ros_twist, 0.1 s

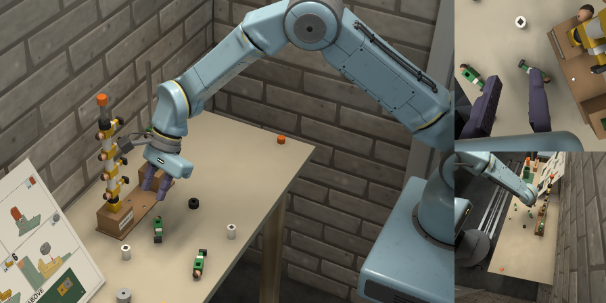R 636 248 139, 13 48 -87, 97 -25 1, 33. Camera -48 1194 1150, 37 -69 -62, -88 -47 1

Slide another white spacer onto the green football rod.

twist: {linear: {x: 0.049, y: 0.182, z: -0.173}, angular: {x: 0.09, y: -0.03, z: -0.06}}
gripper: {position: 0.033}
